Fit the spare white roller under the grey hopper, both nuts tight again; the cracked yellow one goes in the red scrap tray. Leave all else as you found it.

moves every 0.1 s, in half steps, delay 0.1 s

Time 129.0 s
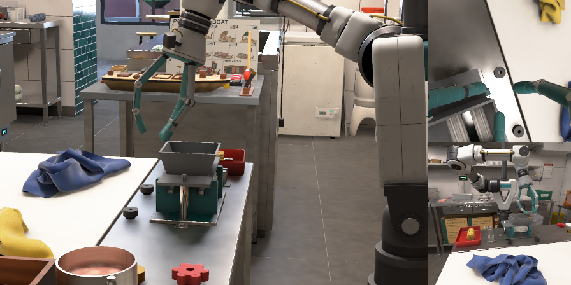C513 R474571583469594487441492581042t500473700i524514699m476513700e520499678

hold
R490488494502500497500
R476484489502500492500
R449494476506500485500
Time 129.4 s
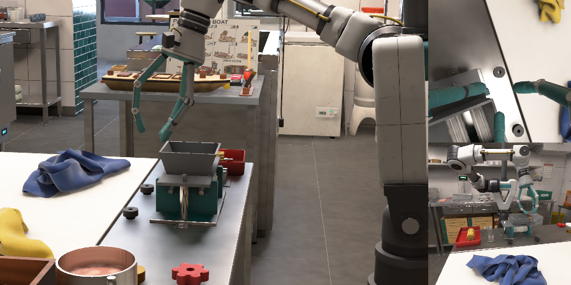C513 R473570583469594487442492581042t500473700i524514699m476513700e519499678

R431520468510500478500
R431564471513500473500
R447602475512500470500
R469626485511500472500
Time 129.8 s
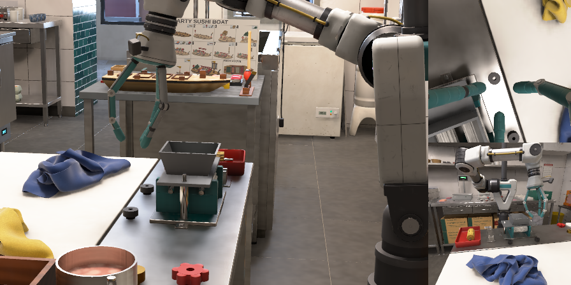C513 R464576579482598493441495581042t500473700i524514699m476513700e513503667

R483634490510500474500
R491626495509500480500e470570458
R497614496508500486500
R501588498504500493500
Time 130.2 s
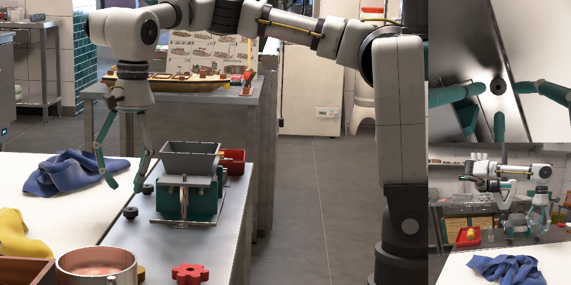C513 R461598578498600499440500580042t500473700i524514699m476513700e506516658

R503562499
R501534498
hold
hold
